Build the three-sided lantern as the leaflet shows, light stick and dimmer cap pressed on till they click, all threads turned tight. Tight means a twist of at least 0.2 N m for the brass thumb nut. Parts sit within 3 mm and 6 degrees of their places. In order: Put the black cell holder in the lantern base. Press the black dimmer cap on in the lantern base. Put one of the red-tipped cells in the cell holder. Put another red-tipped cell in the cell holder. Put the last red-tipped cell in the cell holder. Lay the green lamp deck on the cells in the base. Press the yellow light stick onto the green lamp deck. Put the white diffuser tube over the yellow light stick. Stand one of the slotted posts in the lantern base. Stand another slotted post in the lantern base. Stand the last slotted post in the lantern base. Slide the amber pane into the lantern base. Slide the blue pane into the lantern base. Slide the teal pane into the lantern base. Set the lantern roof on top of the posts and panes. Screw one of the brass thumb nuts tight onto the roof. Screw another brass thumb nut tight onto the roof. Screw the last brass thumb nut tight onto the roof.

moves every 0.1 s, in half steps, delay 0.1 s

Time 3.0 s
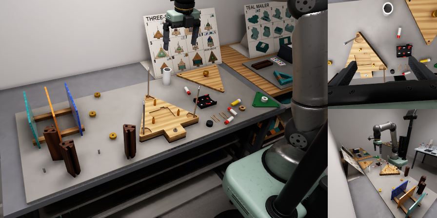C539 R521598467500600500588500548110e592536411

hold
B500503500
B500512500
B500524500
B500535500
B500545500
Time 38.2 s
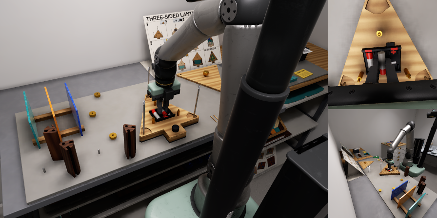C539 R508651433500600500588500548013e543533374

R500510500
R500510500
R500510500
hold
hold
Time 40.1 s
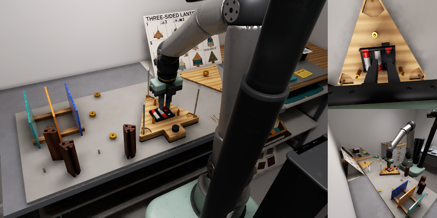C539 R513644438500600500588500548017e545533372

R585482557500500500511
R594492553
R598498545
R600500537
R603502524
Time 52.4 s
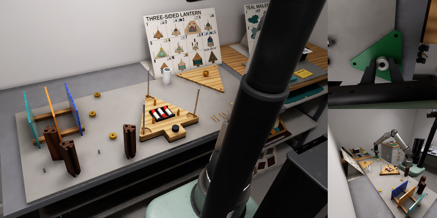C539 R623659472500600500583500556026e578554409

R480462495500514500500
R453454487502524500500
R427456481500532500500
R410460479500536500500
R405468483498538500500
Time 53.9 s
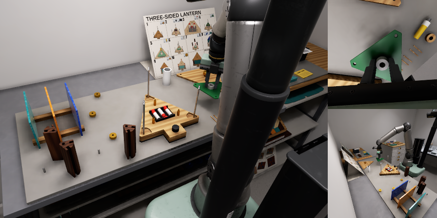C539 R551637460500600501593500463026e546535381

R401488469499538502500
R404488462499538502500
R406492456500538500500
R409494449500538500500
R415498441500538500500
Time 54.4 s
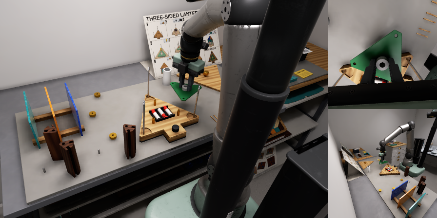C539 R522634447500600500571500429026e543533371

R422504435500538500500
R432516435500538502500
R446526441499532502500
R468534465498520500500
R488534486500510500500
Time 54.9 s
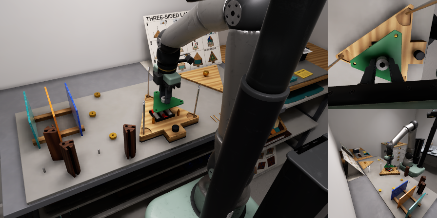C539 R508640433500600500549500413026e542532366

R500522498
hold
hold
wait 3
R498502500
R498504500
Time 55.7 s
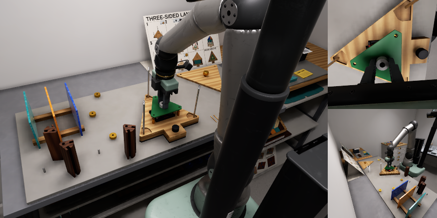C539 R508642433500600500548500412026e541532367

R500506502
R500508500
R500510500
R500510500
R500508500
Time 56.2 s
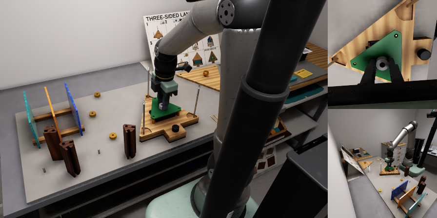C539 R508645434500600500548500412026e540532368

R500508500
hold
hold
R500502500500500500513
hold
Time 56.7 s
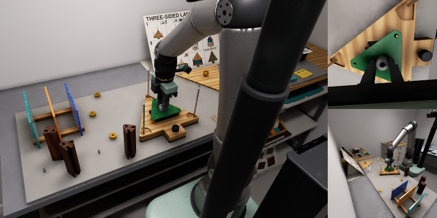C539 R508646434500600500548500412035e540532369

hold
hold
R500496500
R502478500
R506460507501498498500
R526452529504498491500
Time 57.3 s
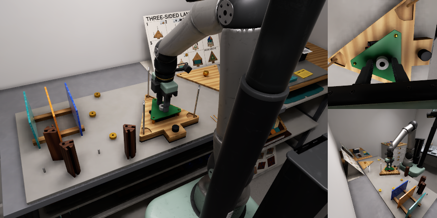C539 R508643434500600500548500412039e541532367

R548452552509496485500
R569462567510496481500
R580474571512496481487
R586486569512494481500
R594490563514494480500
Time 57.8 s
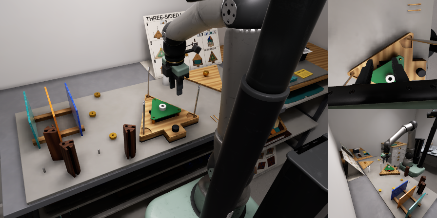C539 R527632451517598510552500415026e542532369

R599494556514494480500
R604496546514494480500
R606500537514496480500
R608504528514496480500
R610508520514494480500
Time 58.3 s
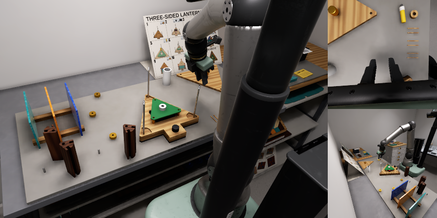C539 R553631463532592522556500417026e544533372

R610514511514494480500
R606528502514496480500
R600540495514496480500
R579550493512496483500
R552554493511496487500
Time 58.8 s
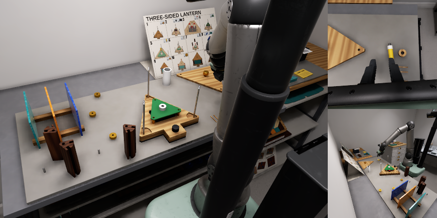C539 R582638464547582534559500420026e545533376

R526546496508496492500
R508530498505498495500
R500514500
R500506498
hold
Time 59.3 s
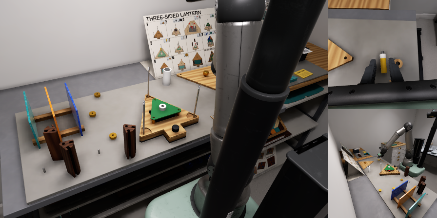C539 R587647464551577539561500421026e541535381

hold
R505492505500498500496
R512486507
R509498504
R504512501
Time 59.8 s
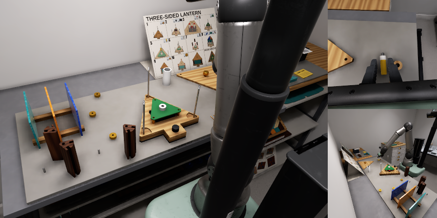C539 R589646464550577540562500421022e542535381

R500512502
R500504500
hold
hold
R500522502
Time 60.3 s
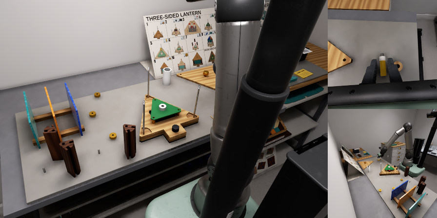C539 R589648464550577540562500421022e541536382

R500544502e476520543
R500550502e471524547
R500542498e471522540
R498526500e480516526
R498512500502500500500e490508511
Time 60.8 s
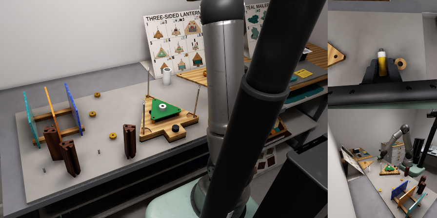C539 R589658465550577539562500421022e534541392

R500504500
hold
hold
R500500500500500500485
hold
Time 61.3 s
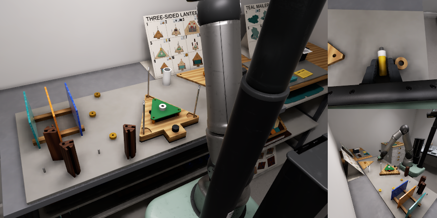C539 R589659465551576540562500421015e534541393

hold
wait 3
R500488500
R500474500498500500500
R500472498497500503500
R498476499494500508500
